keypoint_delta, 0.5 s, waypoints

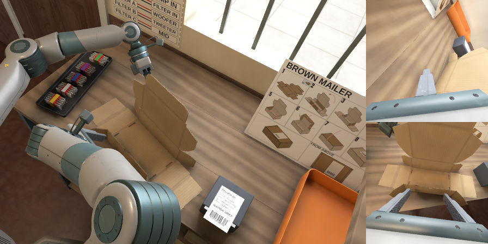R -136 793 406, 42 83 37, 67 0 -74, 110. L -6 844 644, 43 68 -60, 13 -70 -70, 0. Base. Camera 888, 8 83 55, 100 -10 0

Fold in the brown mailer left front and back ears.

R575524524520501478481501521 L475511482523494510508503508
